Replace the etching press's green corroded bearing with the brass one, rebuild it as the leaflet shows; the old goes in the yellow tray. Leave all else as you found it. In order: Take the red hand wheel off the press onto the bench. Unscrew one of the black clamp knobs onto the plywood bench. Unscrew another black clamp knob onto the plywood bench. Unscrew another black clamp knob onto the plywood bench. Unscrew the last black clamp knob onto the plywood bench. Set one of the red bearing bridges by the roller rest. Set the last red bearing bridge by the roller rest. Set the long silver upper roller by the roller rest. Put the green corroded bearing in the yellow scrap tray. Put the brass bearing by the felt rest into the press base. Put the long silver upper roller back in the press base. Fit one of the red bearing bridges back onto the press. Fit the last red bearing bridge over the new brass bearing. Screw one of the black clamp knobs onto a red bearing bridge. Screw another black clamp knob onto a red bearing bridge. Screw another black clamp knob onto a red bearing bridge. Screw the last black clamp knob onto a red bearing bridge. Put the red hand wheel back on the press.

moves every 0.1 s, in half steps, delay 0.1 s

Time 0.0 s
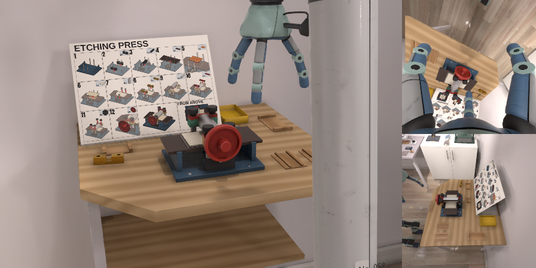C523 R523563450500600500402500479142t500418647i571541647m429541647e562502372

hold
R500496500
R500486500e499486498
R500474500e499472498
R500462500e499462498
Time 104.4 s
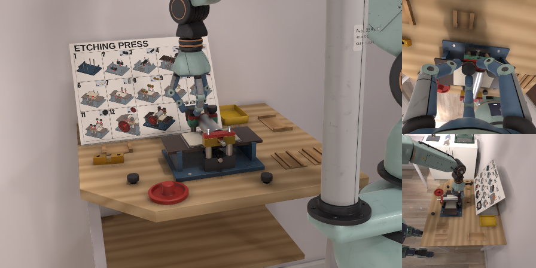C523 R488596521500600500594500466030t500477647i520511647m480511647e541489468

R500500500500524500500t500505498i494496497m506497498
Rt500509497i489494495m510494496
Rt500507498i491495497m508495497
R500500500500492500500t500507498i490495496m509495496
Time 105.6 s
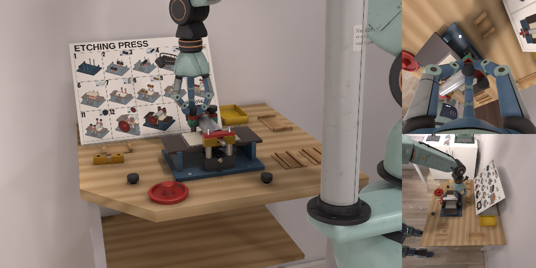C523 R488597521500600501559499581022t500481646i516509646m483510646e541489468

R502498499498382501500
R502498499500382500500
R502498499500382500500
R502498499499382498500
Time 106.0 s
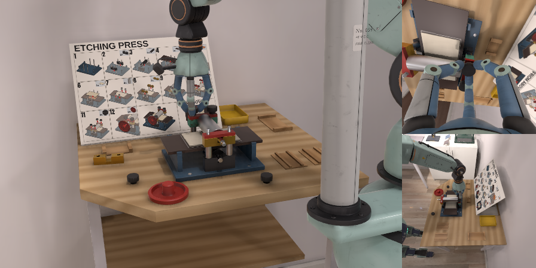C523 R488597520500600500473500596022t500481646i516509646m483510646e541489468

R503498501499382498500
R503498501500382500500
R503498501498382501500
R501498502498382501500
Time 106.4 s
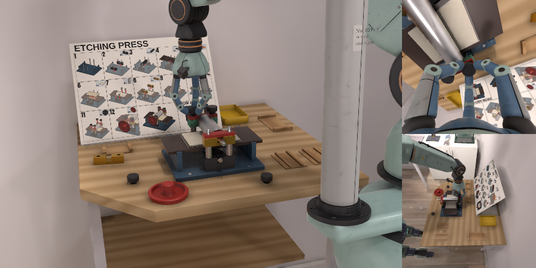C523 R488597520500600500413500549022t500481646i516509646m483510646e541489468

R501498502500382500500
R501498502500380500500
R501498502500382500500
R501498502500382500500
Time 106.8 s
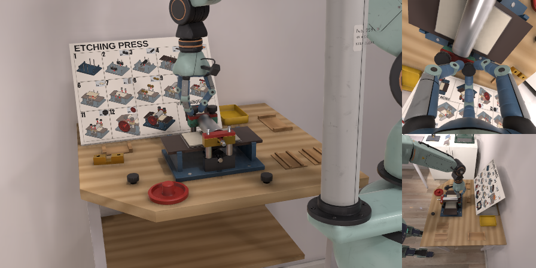C523 R488596520500600500408500462022t500481646i516509646m483510646e541489468

R501498502500384500500
R499498503500382500500
R498498501498382501500
R500498500498384501500t500507497i490494495m509494495
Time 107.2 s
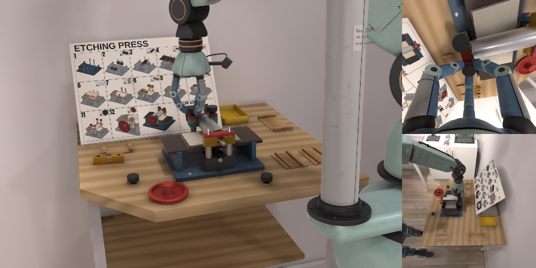C523 R488596520501600500483500401022t500481646i516509646m483510646e541489468

R500498500501382502500t500502499i496498499m503498499
R500498500501390502500t500499500i501501500m499501500
R500498500500434500500t500497500i503501500m498502500
R500500500500478500500t500495500i505502500m496503500
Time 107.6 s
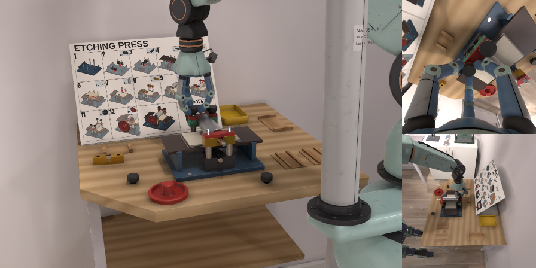C523 R488596521500600500551500414025t500479646i517510647m481510647e541489468

R499500498500496500500t500494500i507503500m495503500
Ri505503500m496502500
R500500500500508500500m498501500
R500496500500550500500
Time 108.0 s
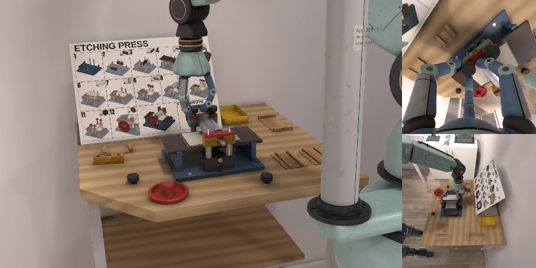C523 R488596520500600500553500415037t500473646i523513646m477514646e541489468

R500494500500596500500
R500496500500614500500
R500498500500616500500
R500500500500618500500
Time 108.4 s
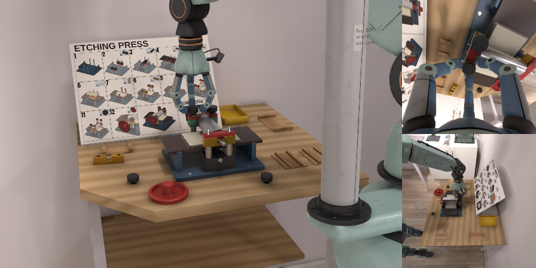C523 R488595520500600500476500403038t500473646i523514646m477514646e541488468

R500500500500618500500
R500500500500618500500
R500500500500618500500
R500500500499618498500
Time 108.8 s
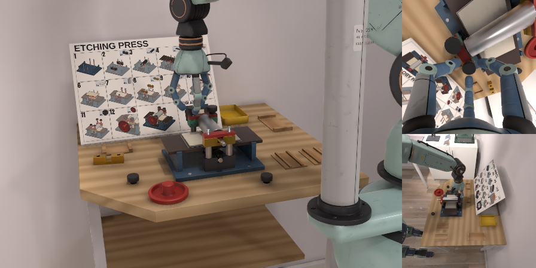C523 R488595520500600500409500458038t500473646i523514646m477514646e542488468

R500500500499618498500
R500502500502618499500
R500500500502618499500
R500500500500616500500
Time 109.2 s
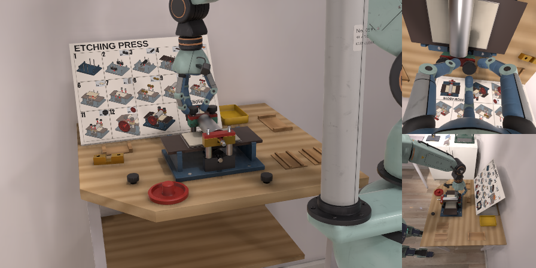C523 R488595520500600500411500545038t500473646i523514646m477514646e541488468

R500500500500616500500
R500500500500618500500
R500500500500618500500
R501500502502618499500
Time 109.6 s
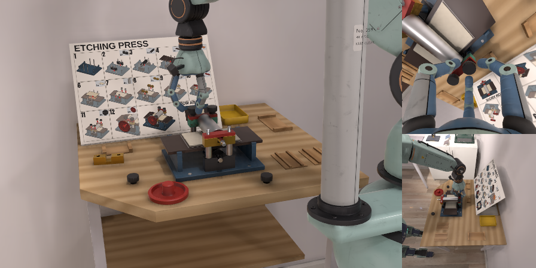C523 R488595520500600500469500595038t500473646i523514646m477514646e541488468

R500500500502618499500
R500500500500616500500
R500500500500618500500
R500500500502618499500
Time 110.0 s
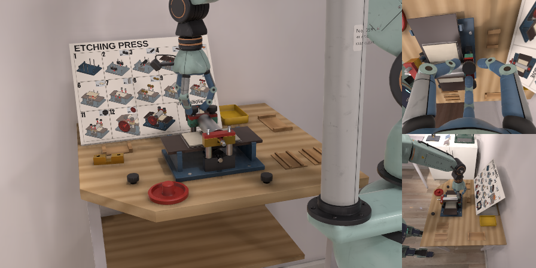C523 R488595521500600499564500577038t500473646i523514646m477514646e541489468

R500500500502618499500
R500500500502618499500
R500504500502618499500t500505500i496497500m504498500
R500504500500616500500
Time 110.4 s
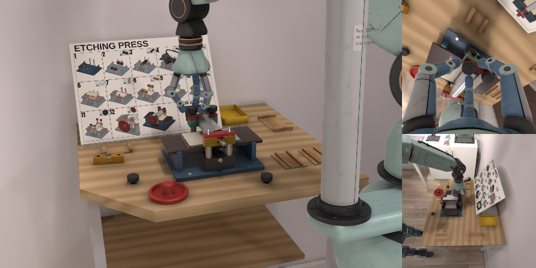C523 R488595521501600500600499509038t500473646i523514646m477514646e541489468

R500504500500610500500m504498500
R500502500502568499500t500504500i496498500m504497500
Rt500502499i498499499m502498499
Rt500505498i493496497m506496497
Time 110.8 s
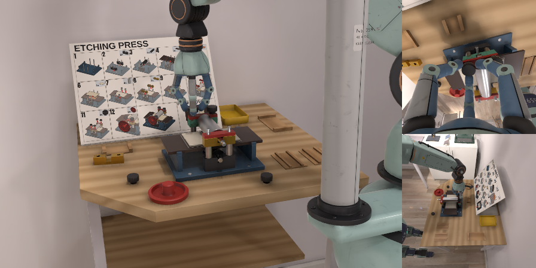C523 R488596521500600500585500448027t500479646i518511647m481511647e541489468

R500500500500500500500t500509496i488493494m511493494
Rt500511496i487492494m513493494
R500498500500492500500t500510496i488493494
R500498500500450500500
R500498500498406501500
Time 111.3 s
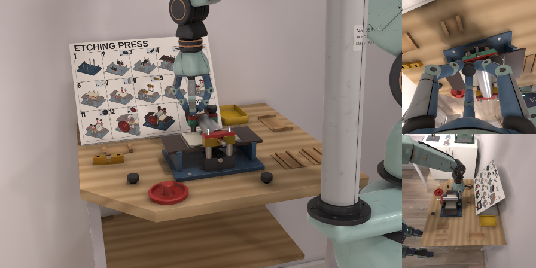C523 R488596521501600500593499462022t500481646i516510645m483510646e541489468

R500498500498386501500
R500498500498382501500
R500498500500382500500
R500498500500382500500
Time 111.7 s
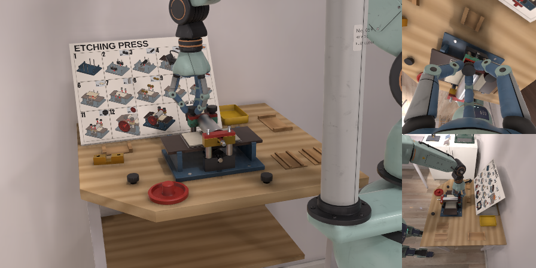C523 R488596521501600500593499537022t500481646i516510645m483510646e541489468

R502498499498382501500
R502498499498382501500i490492495
R502498499498384501500
R500498500498382501500
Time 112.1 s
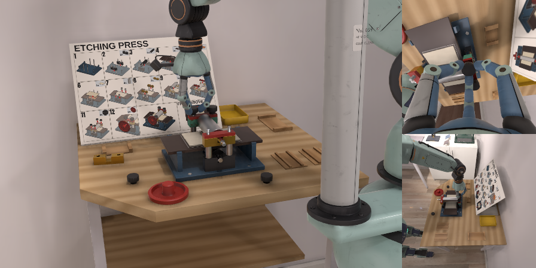C523 R488596521500600500518500598022t500481646i516510646m484510645e541489468

R500498500498382501500
R502498499500380500500
R502498499500382500500i489492494m510493495
R500498500500382500500
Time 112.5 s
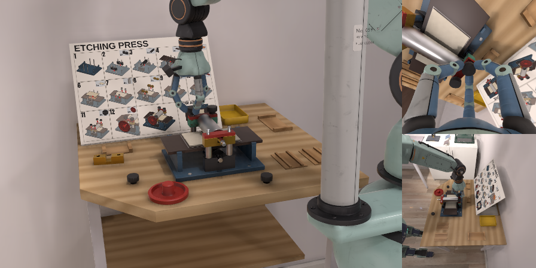C523 R488596521500600500434500575022t500481646i517510646m484510646e541489468

R502498499500382500500
R502498499500382500500
R500498500499382498500
R501498502499382498500
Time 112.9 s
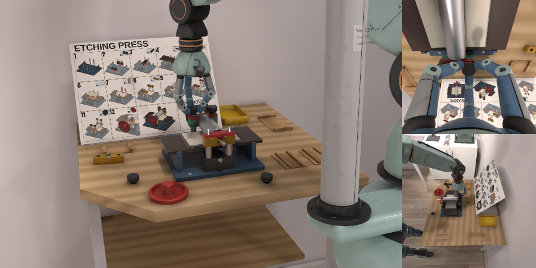C523 R488596520500600500400500507022t500481646i516510646m484510646e541489468

R503498501498382501500
R503498501498382501500
R501498502500382500500
R500498500500382500500
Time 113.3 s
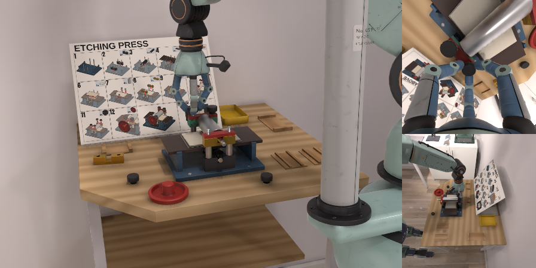C523 R488596520500600500442500419022t500481646i516510646m484510646e541489468

R500498500500382500500
R501498502500382500500t500507497i492493496m508495496
R501498502500382500500t500502499i497498499m503498499
R500498500501390502500t500499500i501501500m499501500
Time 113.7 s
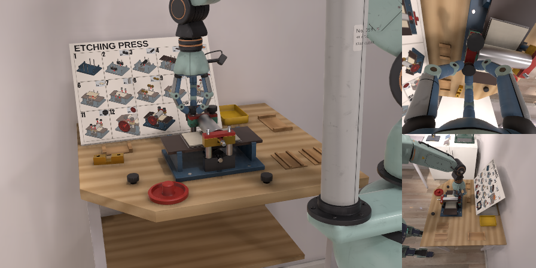C523 R488596520501600500516500401023t500481646i516510646m483510646e541489468

R500500500501432502500t500497500i503501500m498502500
R500500500500476500500t500495500i504502500m496503500
Rt500494500i506502500m495503500
hold
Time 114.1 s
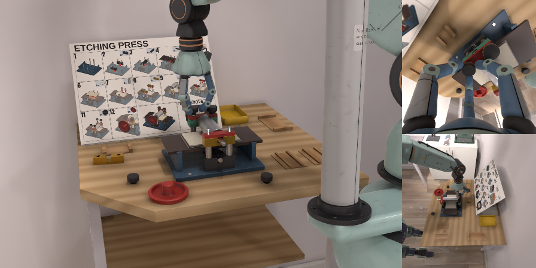C523 R488596521500600500555500417032t500475646i520512646m479512646e541489468

hold
hold
R500502500
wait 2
R500498500500550500500t500500501
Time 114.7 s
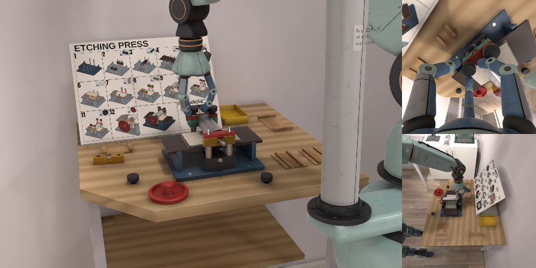C523 R488596520500600500555500417038t500473646i523513646m477513646e541489468

R500494500500600500500i501500501
R500494500500616500500
R500498500502618499500
R500500500502618499500
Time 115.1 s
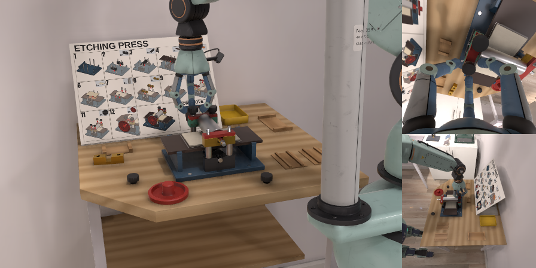C523 R488595520500600500487500401038t500473647i524514647m477513646e541488468

R500500500500618500500i499500500
R500500500500616500500
R500500500500616500500
R500500500500618500500
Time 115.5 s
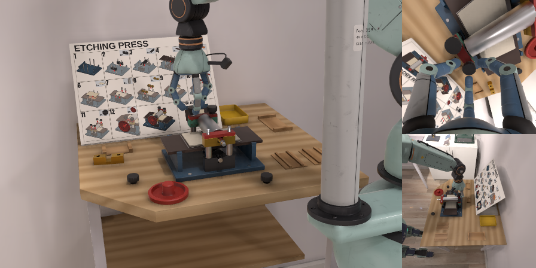C523 R488595520500600500415500448038t500473647i523514647m477513646e541488468

R500500500500618500500
R500500500500618500500
R500500500500616500500
R500500500500618500500
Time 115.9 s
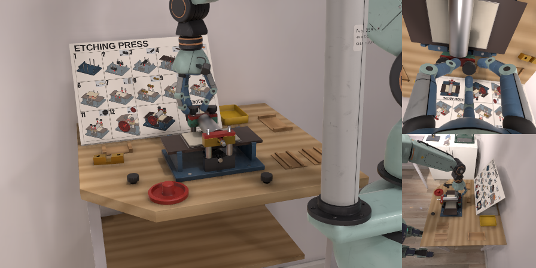C523 R488595520500600500406500535038t500473647i523514647m477513646e541488468

R500500500500618500500
R501500502502618499500
R501500502502618499500
R500500500500618500500
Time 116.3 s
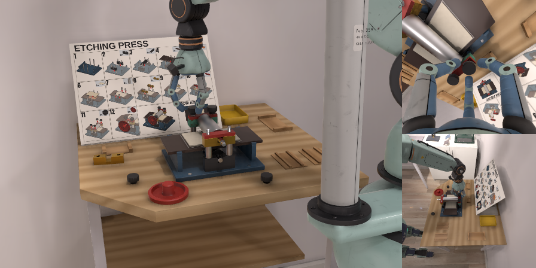C523 R488595521500600501480500598038t500473647i523514647m477513646e541488468

R499500498500618500500
R500500500500616500500
R500500500500618500500
R500500500502618499500
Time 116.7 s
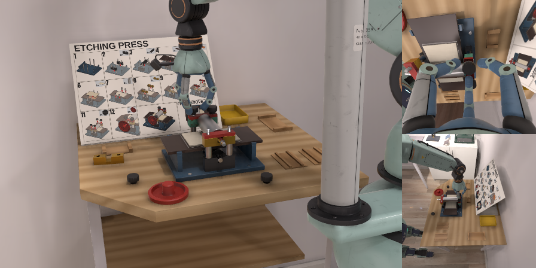C523 R488595521500600500555500583038t500473647i523514647m477513646e541488468

R500500500502618499500
R500502500500616500500
R500504500500618500500t500506500i495497500m504498501
R500504500502618499500
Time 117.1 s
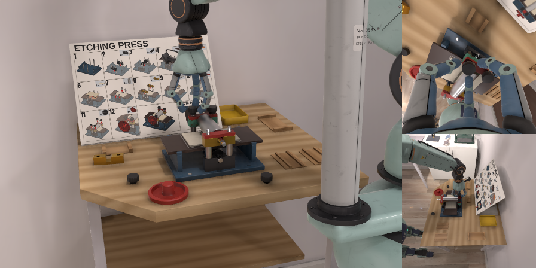C523 R488596521500600500600500509038t500473647i523514647m477513646e541489468

R500504500502610499500t500506500i495497500m504498500
R500502500500566500500t500502499i498499499m502499499
R500500500500522500500t500505498i494496497m506496497
R500500500t500509496i490494495m511494495
